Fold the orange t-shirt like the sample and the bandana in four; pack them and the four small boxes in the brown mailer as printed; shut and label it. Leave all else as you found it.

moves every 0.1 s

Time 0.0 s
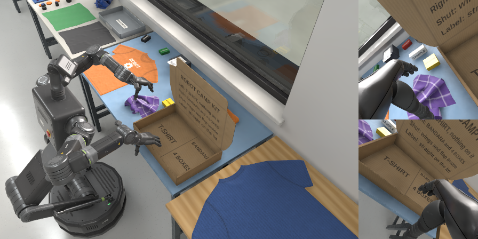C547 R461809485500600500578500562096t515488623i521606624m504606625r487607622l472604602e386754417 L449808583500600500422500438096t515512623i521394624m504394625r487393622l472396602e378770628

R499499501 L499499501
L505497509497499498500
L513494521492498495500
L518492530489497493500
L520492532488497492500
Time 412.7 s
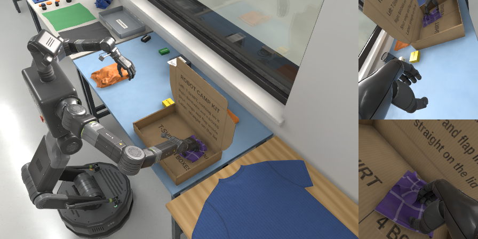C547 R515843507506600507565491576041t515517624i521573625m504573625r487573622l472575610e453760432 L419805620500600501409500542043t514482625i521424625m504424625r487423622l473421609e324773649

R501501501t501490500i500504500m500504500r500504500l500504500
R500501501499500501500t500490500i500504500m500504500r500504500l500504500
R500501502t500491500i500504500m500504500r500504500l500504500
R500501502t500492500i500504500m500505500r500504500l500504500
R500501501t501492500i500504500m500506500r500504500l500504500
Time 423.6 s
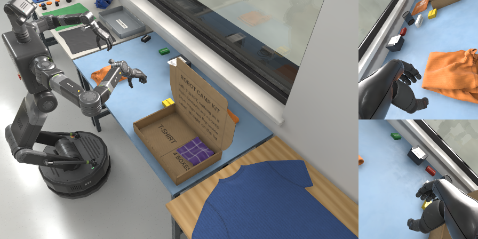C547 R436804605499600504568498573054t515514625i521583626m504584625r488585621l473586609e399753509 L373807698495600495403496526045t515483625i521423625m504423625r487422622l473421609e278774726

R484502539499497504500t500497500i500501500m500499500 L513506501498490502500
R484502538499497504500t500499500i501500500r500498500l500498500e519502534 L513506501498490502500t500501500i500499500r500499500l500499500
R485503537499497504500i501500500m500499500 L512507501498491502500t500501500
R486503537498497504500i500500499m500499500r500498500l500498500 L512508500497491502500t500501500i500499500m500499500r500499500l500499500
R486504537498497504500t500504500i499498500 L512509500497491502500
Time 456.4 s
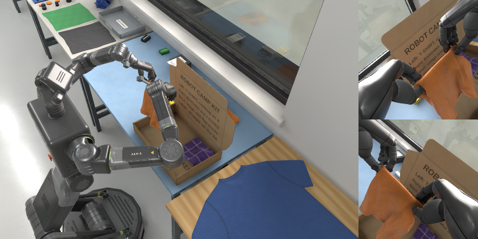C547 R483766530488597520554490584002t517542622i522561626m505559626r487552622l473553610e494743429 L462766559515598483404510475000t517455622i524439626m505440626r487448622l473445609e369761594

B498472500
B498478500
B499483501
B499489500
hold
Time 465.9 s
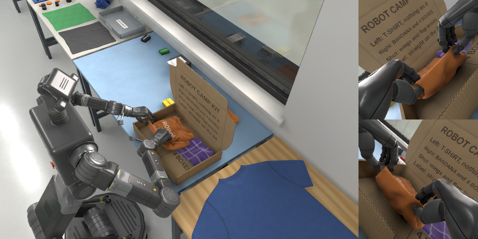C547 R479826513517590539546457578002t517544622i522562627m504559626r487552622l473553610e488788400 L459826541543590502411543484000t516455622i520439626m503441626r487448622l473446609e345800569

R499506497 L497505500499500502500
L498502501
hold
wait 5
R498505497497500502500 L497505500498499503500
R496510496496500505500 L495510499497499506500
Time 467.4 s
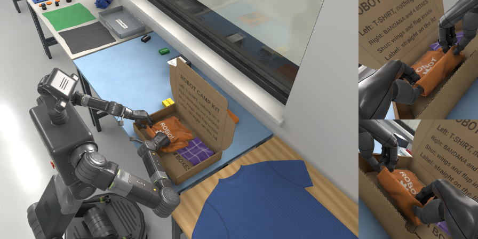C547 R476832511507594533550468580002t517543622i522562627m504559626r487552622l473553610e488788400 L456832539534594496407532481000t516455622i520439626m503441626r487448622l473446609e345800569

hold
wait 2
Rt501523488i498479492m500489495 Lt503479489i500521492m502510495
R502499499t500511495i498486495m500494497r500503500l499504500 L500499502t501491496i500513496m501506497r500497500l499497500
Rt498492501i499499498m500503499r500511500l499510500 L501499502t499510502i500500499m501497499r500493499l500493500
R502499500t498483502i500505499m500508499r500516500l500514500 L501499502t498518502i499494499m500492499r500488500l500486500
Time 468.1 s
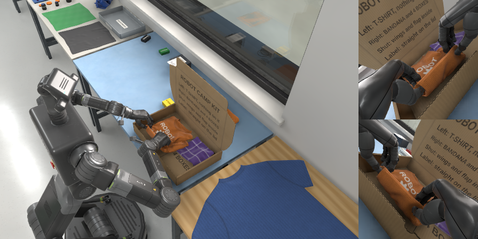C547 R477831511507594533550468580007t517539623i521561625m504561625r487558622l472560610e488788400 L457831540533594496407532481005t517460623i521439626m504440625r487443621l473441609e346800569

Rt498482502i500507499m500509499r500511500 Lt498520502i500493499m500490500r501491500l500488500
Rr500506500l501507500 Lt499513501m500494500r500491501
Rt500497500i500502500m500502500 Lt500504500i500498500l500497500
Rt500501500 Lt500499500
Ll500499500
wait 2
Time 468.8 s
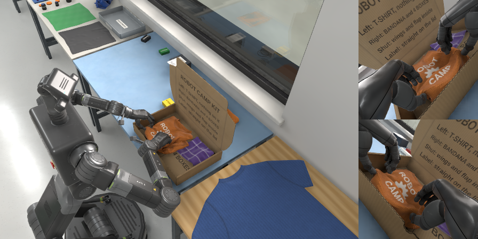C547 R477831511507594532550468581026t515526624i521568625m504568625r487567622l473570610e488788401 L457831540533594496407532481026t515474624i521432625m504432625r487432622l473430609e346800569

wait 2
R500495500t500499500i500501500m500501500r500502500l500502500 L499495500t500501500i500499500m500499500r500498500l500498500
R500490500t500497500i500503500m500503500r500504500l500504500 L499489500t500504500i500497500m500497500r500496500l500496500
R500484500t500496500i500504500m500504500r500505500l500504500 L500483500i500496500m500496500r500496500l500496500
R500480500t500498500i500502500m500502500r500502500 L500480500
R501476499499500502500t500497500i500503500m500503500r500502500l500502500 L500477501499500502500t500503500i500497500m500497500r500498500l500498500
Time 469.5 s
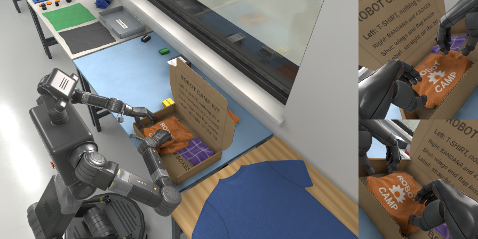C547 R477825511507594532550468581033t515523624i521571625m504571625r487572622l473574610e489786401 L457825540533594496407532481034t515477624i521429625m504429625r487428622l473426609e347798571

R503474498497500503500r500502500l500502500e510480503 L500475503497500504500r500498500l500498500
R506474497497500504500e511476501 L500474506497500505500
R509475497497500505500t500498500i500501500m500501500r500502500l500502500e509478499 L500474508497500505500t500502500i500499500m500499500r500498500l500498500
R510477496497500505500i500501500 L499476510497500504500t500501500i500499500
R510479495497500504500m500501500 L499479511497500504500t500501500m500499500
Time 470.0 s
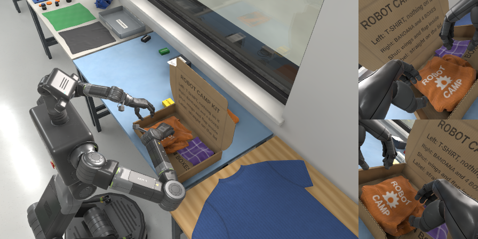C547 R480813509500596527552476582038t515520624i521574625m504574625r487575622l473576610e494775401 L456812544526596491405523479039t515480624i521426625m504426625r487425622l473423609e351790577

R508484495498500503500 L499484510498500503500
R506488496498500502500 L499488507498500502500
R503493498
R501497499500500501500 L500497501
hold
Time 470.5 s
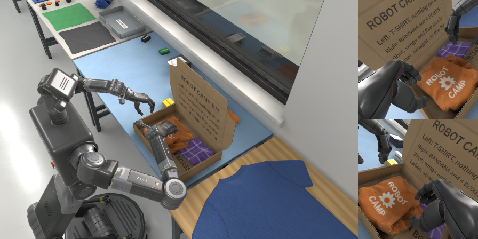C547 R483808508497597525553481583039t515520624i521574625m504574625r487575622l473577610e495771400 L456808547522597488404519479039t515480624i521426625m504426625r487425622l473423609e352786579

hold
R502498496t500499500i500501500m500501500l500501500 L503500498501503501500t500502500i500498500m500498500r500498500l500498500
R505497492499499499500t500498500i500502500m500502500r500502500l500502500 L508500496502506501500t500503500i500497500m500497500r500497500l500497500
R508495488 L513500493503509501500t500506500i500494500m500495500r500495500l500495500
R510494484499498500500t500497500i500502500m500502500r500503500l500502500 L517501490504512501500t500503500i500498500m500498500r500498500l500498500
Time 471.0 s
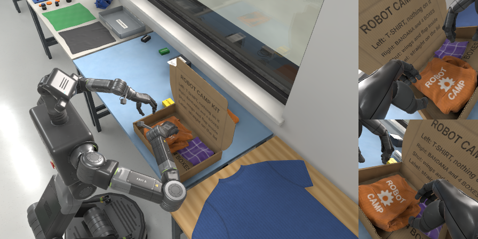C547 R485807505497597524552481583042t515518624i521576625m504576625r487576622l473578610e495769396 L459808545520597489403518487046t515483624i521423625m504423625r487422622l473420609e356786579

R512493481499498500500i500502500m500502500l500502500 L521502489504515502500t500507500i500494500m500494500r500494500l500494500e525495500
R513492479499498499500t500498500i500502500m500502500r500502500l500502500 L523503488505516502500t500502500i500498500m500498500r500498500l500498500
R514492478499497499500t500497500i500503500m500502500r500502500l500503500 L523503488505516502500t500507500i500493500m500493500r500493500l500493500
R513491478498497499500m500502500r500502500 L523505487505516502500t500502500i500498500m500498500r500498500l500499500
R512491479498498499500t500497500i500503500m500503500r500503500l500503499 L523505487505516502500t501507500i500493500m500493500r500493500l500497500
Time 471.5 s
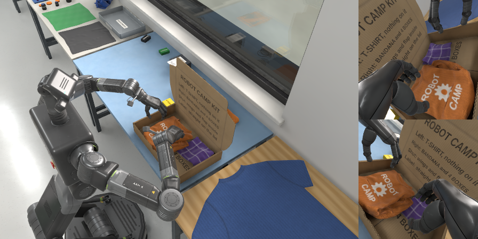C547 R493803494497598522548482586049t514514624i521579625m504579625r487579622l473582610e492763384 L471810539513599493402514517060t514491624i521416625m504416625r487415622l473412610e371784577

R512491479499498500500 L522505487504517502500t501502500i500498500m500498500r500498500l499498499
R512491478499498500500t501497500i500503500m500503500r500503500l500503500 L522505487503517502500t500507500i500493500m500493500r500493499l499493498
R512491478498497499500 L523506486502516502500t500502500i500498500m500498500r500498499l499495498
R511491479t500497500i500503500m500503500r500503500l500502500 L525506485501516502500t500507500i500493500m500493500r500493500l500493497
R512491478499498499500t500498500l500501500 L528506484500517502500t500502500i500498500m500498500r500498500l500496499
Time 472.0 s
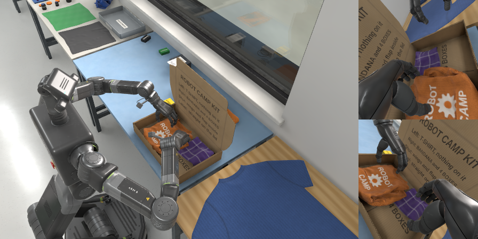C547 R500799482497598519544484588057t515511624i521583625m504583625r487583622l472586609e488757373 L484814532506600495412508547073t515497624i521409626m504409625r487409621l473409608e389782572

R511491478499497499500t500497500i500503500m500503500r500503500l500502500 L528508483500517503500t500507500i500493500m500493500r500493500l500493497
R511491478499497500500l500502500 L527509483500516503500t500503500i500498500m500498500r500498500l500499500
R510491478500497500500t500497500i500502500m500502500r500502500 L525511484500517503500t500507500i500493500m500493500r500493500l500495498
R510491478500497500500i500502500m500502500r500502500l500502500 L522512486500517503500t500503500i500498500m500497500r500497500l500498499
R509491478500497500500t500498500i500502500m500502500r500502500l501501500 L516515490500517502500t500507499i500496500m500492500r500493500l499494497
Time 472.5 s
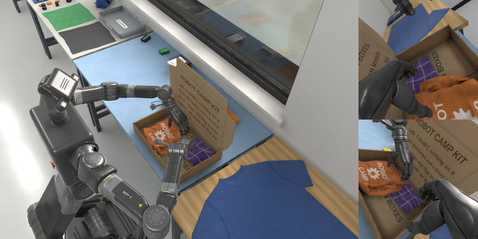C547 R506795470497598518540485591064t515507624i521586625m504586625r487587622l472589609e481753363 L499820523498600494431503572090t515506624i521401626m504401625r487401622l473401605e409779557

R509490478500497500500t500498500i500502500m500502500r501503500l500502500 L510517494500515502500t500507499i500494499m500493500r500494500l499494497
R508491479500497500500t500498500i500502500m500502500l500502499 L504523497500510501500r500494500
R506492482500497500500t500498500 L500527499500504500500i500497499
R505494486 L498527501
R503495491499498500500 L499520501
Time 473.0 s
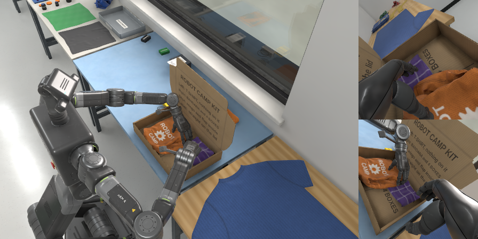C547 R511791460496598518535484592069t515505624i521589625m504589625r488590622l473588609e476750357 L502833521494600494443502582096t515512623i521395625m504394625r487393622l472396602e416781547

R501497495 L499511501
R500498499500500500500 L499503500
hold
hold
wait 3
R497498501 L498499501
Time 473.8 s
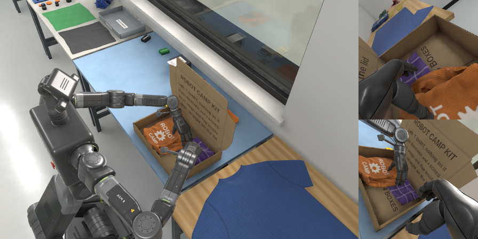C547 R512790458496598518534485593069t515505624i521589625m504589625r488590622l473588609e475750356 L502836521495600494443502582096t515512623i521395624m504394625r487393622l472396602e417782546

hold
hold
hold
R499499500 L494506497
L490512494
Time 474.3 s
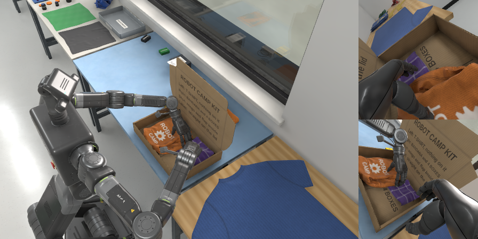C547 R511790458496598518534485593069t515505624i521589625m504589625r488590622l473588609e475750356 L500838521494600494443502582096t515512623i521395624m504394625r487393622l472396602e416783546

L491514496
L496510500t500497501i500502501m500502500r501503500l500502501
L498506502
L498501504t500495501i500502501m500502500r500502500
L497499505i500504500m500504500r500504500l500501501
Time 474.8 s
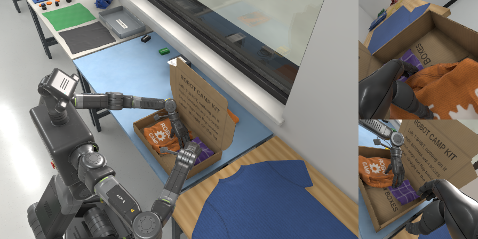C547 R511790458496598518534485593069t515505624i521589625m504589625r488590622l473588609e475750356 L499842521495600494443502582096t515508624i521397625m504396625r488396622l472398603e414786546

L496499506t500493502i500506501m500503500r500507500l500505503
L496499505t500497500i500499500r500501500l500499500
L496499505t500496500i500500499m500505500r500504500l500502501
L497499506i500502498r500504500l501504502
L497499506t499497500i500505499m500505500
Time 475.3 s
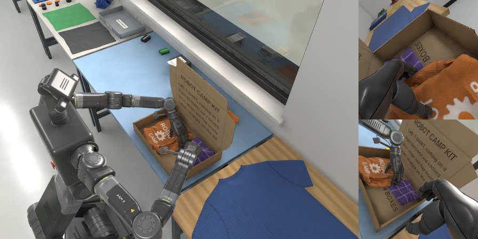C547 R511790458496598518534485593069t515505624i521589625m504589625r488590622l473588609e475750356 L497842524495600494443502582082t516502625i521406627m504403625r488404622l472403606e413786548

L497499506t499496500i500504498m500505500r500504500l500505502e498498505
L496499505i500500499m500505500r500505500l500504502e498498505
L496499505t499497500i500503500m500505500
L497499505t499498500i500504500m500505500r500505500l500504501
L498500504t500498500m500504500
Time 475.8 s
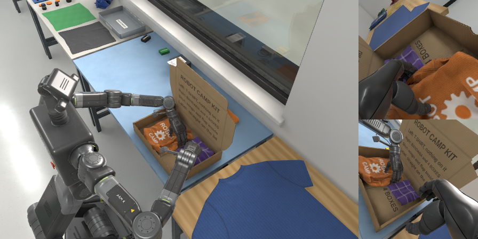C547 R511790458496598518534485593069t515505624i521589625m504589625r488590622l473588609e475750356 L496842526495600494443502582069t515496625i521411626m504411625r488411622l473411609e411785550

Lt500498500
Lt500496500i500503500m500502500r500504500l499501500
Lt500484499i500510500m500505499r500506500l499502499
Lt501473497i500515499m500508499
Lt500480497m500508499r500506500l499504499
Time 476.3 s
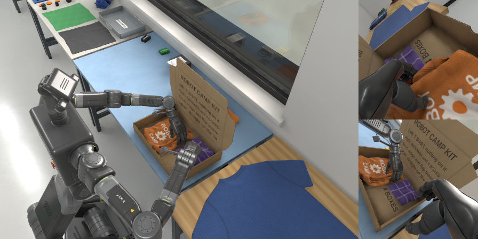C547 R511790458496598518534485593069t515505624i521589625m504589625r488590622l473588609e475750356 L496842527495600494443502582039t516476624i521424625m504418624r488417622l473416609e411785550

Lt500489498i500510499m500510500r500510500l500508499
Lt499499500m500509500r500512500l500512500
Lt499503501i500503500r500511500l500510500
Li500502500m500505500r500508500l500507500
Ll500504500
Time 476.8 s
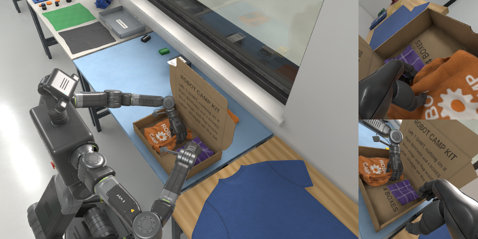C547 R511790458496598518534485593069t515505624i521589625m504589625r488590622l473588609e475750356 L496842526495600494443502582028t516474623i521431624m504429624r488432622l473430609e411785550

Lt500501500r500503500l500503500
Lm500502500r500503500l500503500
Lt500502501i500500501
hold
Lm500500501l500501500
Li500501500m500501501r500502500l500502500
Lt499500500
L500495499t499503500i500497500m500498500r499497500l499497501
L501489496t499501500i500498500m500496500r500496500l499493501
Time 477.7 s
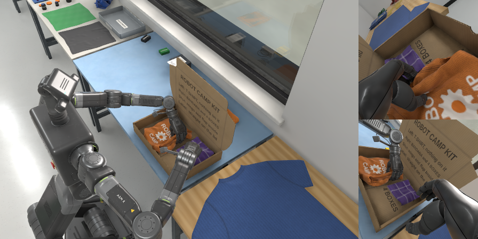C547 R511790458496598518534485593069t515505624i521589625m504589625r488590622l473588609e475750356 L496842526495600494443502582029t515476624i521432625m504432625r488436622l473434610e412785550

L502480495t500505500i500494500m500494500r500490500l500490500
L501471497t500501500i500497500m500497500r500494500l501494499
L500467499500498500500t500505500i500494500m500495500r500491500l500492499
L499467500500496499500t500501500i500499500m500499500r500497500l500498500
L497471501500493499500t500506500i500495500m500495500r500494500l500494500
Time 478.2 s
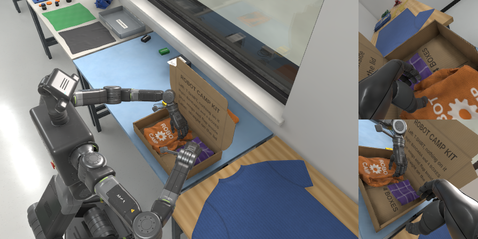C547 R511790458496598518534485593069t515505624i521589625m504589625r488590622l473588609e475750356 L498828525496600494440502580041t515481624i521425625m504425626r488425622l472422609e411781554

L495476503501488499500t500501500i501500500m500499500r500499500l500497500e488494518
L494478506501486499500t500506500i500495500m500495500r500494500l500495500
L491479508500485498500t500501500i500499500m500499500r500499500l500496500
L489480510500485498500t500506500i500494500m500495500r500494500l500496500
L487482512501485499500t500501500i500499500m500499500r500500499l500496500
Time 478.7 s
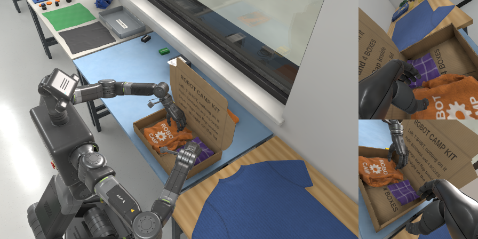C547 R511790458496598518534485593069t515505624i521589625m504589625r488590622l473588609e475750356 L494816528500600495422503563050t515486624i521421625m504420626r487420622l473416609e402779564

L485484515501485499500t500506500i500494500m500495500r500495499l500497500
L483486517501486499500t500501500i500499500m500499500r500499500l500497500
L481487520501486499500t500506500i500494500m500494500r500494500l500497500
L480489522501485499500t500501500i500499500m500499500r500499500l500498499
L479492523501486498500t500506500i500494500m500494500r500494500l500498499
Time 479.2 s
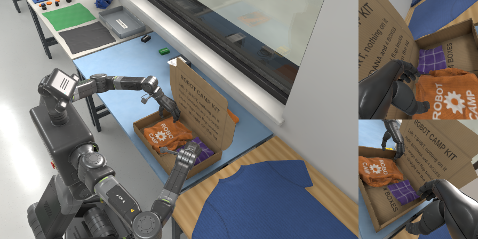C547 R511790458496598518534485593069t515505624i521589625m504589625r488590622l473588609e475750356 L486809538503600497408504539062t515492624i521415626m504415626r487414621l473411609e390777573

L480495522501488499500t500510500i500491500m500490500r500490500l500493497
L483496518501490499500t500515500i500486500m500485500r500487500l499488495
L487498514500492499500t500512500i500488500m500488500r500489500e484496508
L492499509500496500500r500493500l499491496e490496505
L496499504
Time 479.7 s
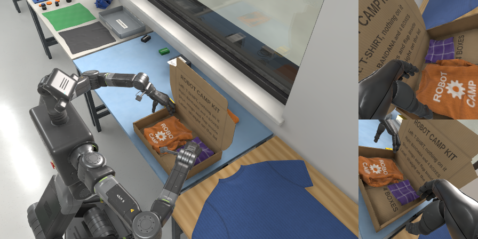C547 R511790458496598518534485593069t515505624i521589625m504589625r488590622l473588609e475750356 L478808547505600499403505523094t514508624i521398625m504399626r487399622l473403606e380776578

Ll499495498
L499500500500500500500
Rt500499500i500501500m500501500
R498499505500501500500 L497500500499499500500
R498501511499503500500r500501500l499504499 L496500499499498500500i500499500l500499500
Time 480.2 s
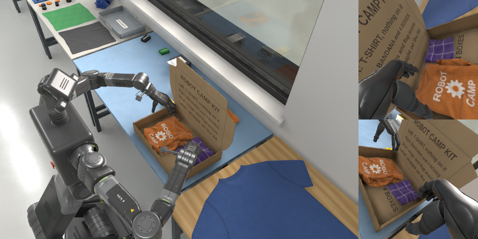C547 R511790459496598518535485592070t515504624i521589625m504589625r488590622l473588609e475750357 L478808547505600499403505523094t514508624i521398626m504398626r487398622l472399604e380777578

R497504519499505501500t500499500i500501500m500501500l499505499 L495502498498497501500t501498501l500501500
R497506526499507501500r500502500 L494504497497496501500t501494502i500501501m500501500
R497509530498508501500t500498500i500502500m500502500l500503499e520505524 L494505497497496501500t501500500
R497511533498509501500 L493506497496495501500t500498501i499500500r500501500
R497512533498510501500t500498500i500502500m500502500r500502500l500503499 L493508496496494501500t500504499i500498500m500499500r501500500
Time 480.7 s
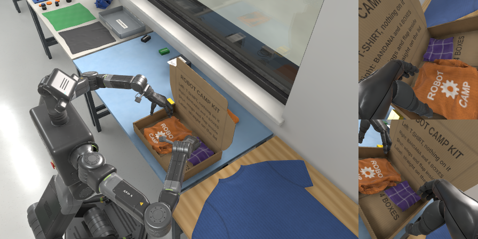C547 R511795473495599516547488588073t515502625i521591625m504591625r488591622l472593608e484753367 L475811545503600494401504515091t515505625i521399626m504399626r487398622l473403606e378779578

R496514532498511502500 L493509496496494501500t500499500i500502500m500500499r500501500l499497499
R496516531498511502500t500498500i500502500m500502500l500502499 L494510497496495501500t500502500i500499500
R496516530498510501500r500501500 L494510497496495501500i500499500m500499500r500502500
R496517529498510501500t500498500m500502500r500502500 L495510498496494501500t500494501i500499499m500502500
R495518528498510501500 L496511498496494501500t500499499i500499499l500501500
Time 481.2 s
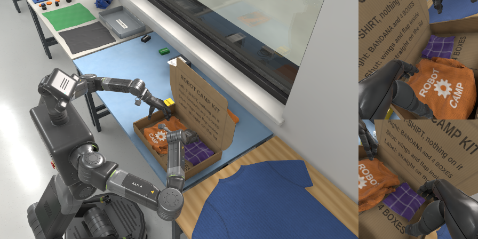C547 R509804489495599513563494577078t515500625i521593625m504594625r488594622l473593608e493760385 L473816543502599487400503504090t515505625i521400626m504399625r488400622l472400605e375783577

R495519528499509501500 L496512498496495501500t500499500i500499500m500501500
R494520529499509501500 L496513498496495501500t500495501i500503501m500503501r500501500
R494522528498509501500 L497513500496495501500t500501500i500502500m500501500
R494524528498508501500 L498513500496495501500
R496527522499508501500e501513529 L499514500i500499499
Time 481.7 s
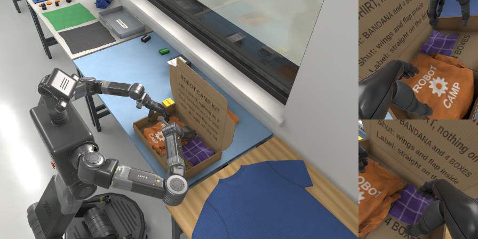C547 R507816505494599510575498566079t515499624i521593625m503594625r488595622l473593608e497768404 L472824542502598479400501495086t515503625i521402626m504402625r488401622l472401605e372787576

R496529516499508502500 L499515500499498500500
R498527508499506501500 L499516499
R499527502 L500515499500500500500
R499523499 L499513499
R499517499 L499509499
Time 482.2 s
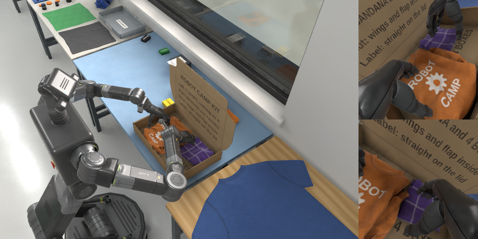C547 R506831509493599509580500559079t515499625i521593625m503594625r488595622l473593608e495775410 L472832542502598478400500493088t515504625i521402625m504402625r488401622l472401605e371790574

R499514500 L499509499
R499514500 L499512500
R499514499 L499514500
R499513499 L500513499
R500510500 L500511499
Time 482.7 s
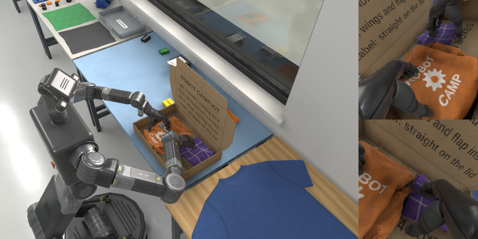C547 R506839509493599509580500559079t515499625i521593625m503594625r488595622l473593608e494779411 L472839542502598478400500493088t515504625i521402625m504402625r488401622l472401605e371793572

R499508500 L499509500
R498505502 L498506501
R496501506 L499502502
R495499508 L499501503
R495499509e500499509 L499501504m500500501
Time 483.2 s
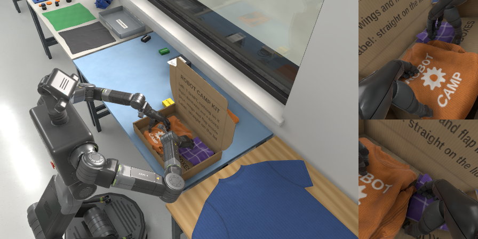C547 R505842511493599510580500560079t515499625i521593625m503594625r488595622l473593608e493781413 L472841543502598479400501493088t516505625i521402625m504402625r488401622l472401605e371794572

R495499509e501497509 L498501504t499500499r499500500
R495498509e500500509 L498500503
R494499508 L499500503
R494499508 L499500504
R494499509 L499500504r499501500
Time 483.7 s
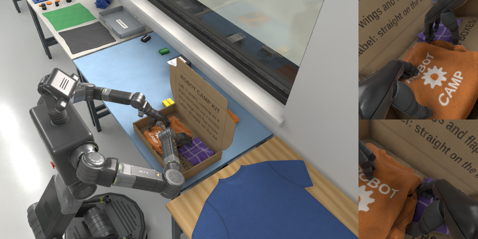C547 R502842516493599509580500559079t515499625i521593625m503594625r488595622l473593608e493781418 L472841544502598478400501493088t515505624i521402625m505402626r488401621l472401605e370793572

R494499509 L499500504m499500500
R496499506 L499500503
Lt500500501
hold
hold
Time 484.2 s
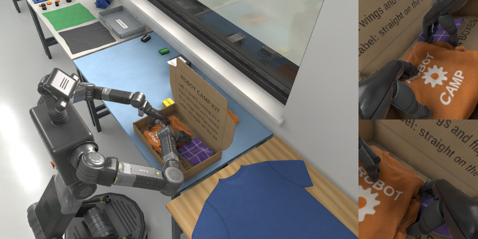C547 R501842519493599510580500559079t515499625i521593625m503594625r488595622l473593608e492782421 L472841545502598478400501493088t515505625i521402625m504402626r487401621l472401605e370793572

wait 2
Lt500501500
R500499499 Lt500497501i500502501m499501500r500505500l500504502
Lt500492501i500504501m500502500
Lt500490501i500506501m500503500
Lt500490501i500505500
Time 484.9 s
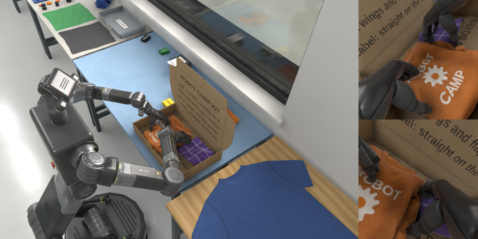C547 R501842519493599510580500559079t515499625i521593625m503594625r488595622l473593608e493782421 L472841545502598478400501493077t515497626i521406626m505403625r487405621l472405607e370793573

Lt500495500r500503500l500501501
L498500500t500500499r500503500l500502501
Lt500503499i500499500r500503500
Lm499502500r500504500l500503501
Lt500503500
hold
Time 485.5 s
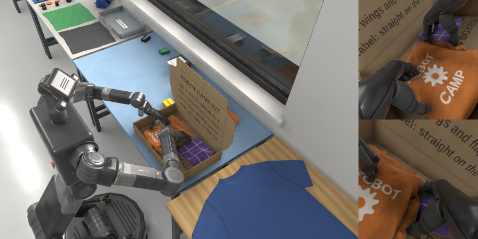C547 R501842519493599510580500559079t515499625i521593625m503594625r488595622l473593608e493782421 L472841545502598478400501493077t515498625i521407626m504405625r487408621l472408608e370793573

Lt500502499i500500499
Lt500502499m500501500
Li500499499
Lt500501500i500501500m500502500r500504501l500502501
Li500501500
R501496497 L499496500m500502500
R504492494 L499491500
